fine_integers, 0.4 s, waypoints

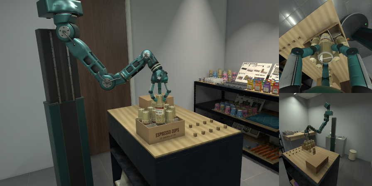R 445 324 259, 0 0 -100, -98 -21 0, 37, tips 0 -26 152, 23 13 152, -24 14 152. Base. Camera 1177 -470 534, -73 65 -22, 67 74 -5
44466,32427,25935,24444,-19707,-29,3678,0,-2590,15186,2306,1331,15208,-2385,1377,15193,0,0,0

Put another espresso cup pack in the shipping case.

44520,32357,25347,24443,-19707,-28,2217,0,-1367,14690,667,467,14518,-737,507,14512,0,0,-3
